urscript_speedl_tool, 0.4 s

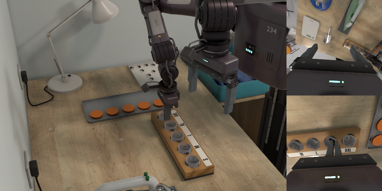R 82 891 1250, 0 100 0, -28 0 96, 4. L 154 505 787, 0 100 0, -59 0 81, 110. Base. Camera 1774, -1 53 84, 100 1 0

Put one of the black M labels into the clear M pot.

speedl(in_tool([-0.017, -0.238, 0.000, 0.00, 0.00, -0.46]), a=5) # right
rq_move(255) # right
speedl(in_tool([-0.001, 0.001, -0.001, 0.00, 0.00, 0.00]), a=5) # left
rq_move(0) # left
set_base([0.000, 0.000, 0.000])
